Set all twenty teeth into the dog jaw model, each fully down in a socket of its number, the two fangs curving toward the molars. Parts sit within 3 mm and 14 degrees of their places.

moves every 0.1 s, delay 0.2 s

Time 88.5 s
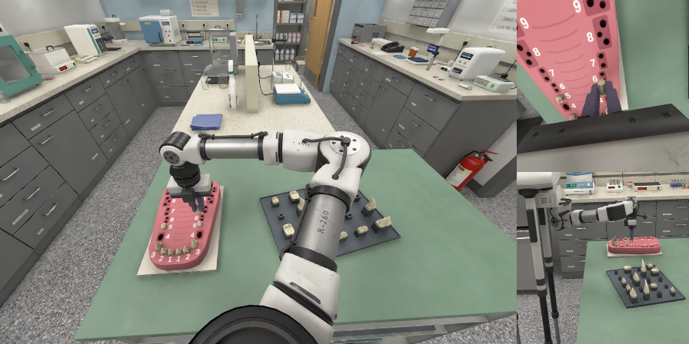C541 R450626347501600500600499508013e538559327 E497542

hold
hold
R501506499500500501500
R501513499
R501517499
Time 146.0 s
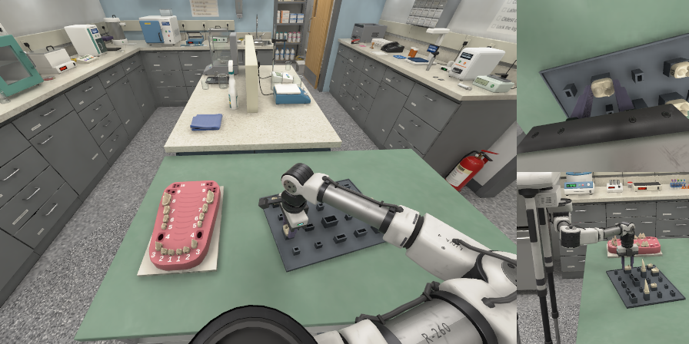C541 R523642341501600500472500596037e585575275 E497542

R496454503500505500500e498474501
R486454509500515500500e492474515
R475461515500524500500e487475527
R465472520500530500500e482478537
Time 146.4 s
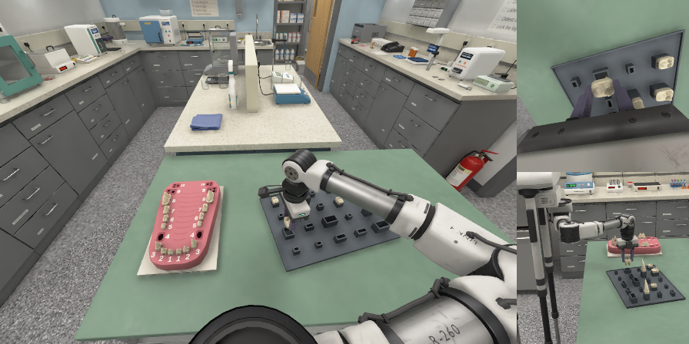C541 R522629341501600501475500597037e584568275 E497542

R460481523500532500500e477480542
R457489524500533500500e474483543
R456494525500533501500e471485542
R455497525500532501500e469488541
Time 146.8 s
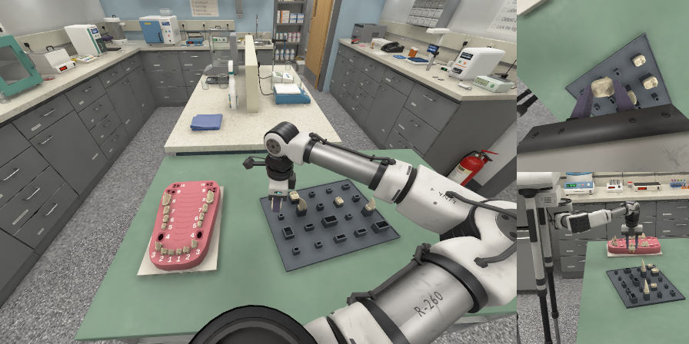C541 R509616349501600501514499599037e577559288 E497542

R455499525500532500500e467490539
R455500525501532500500e465491537
R455501526501533500500e463491534
R456501526501533500500
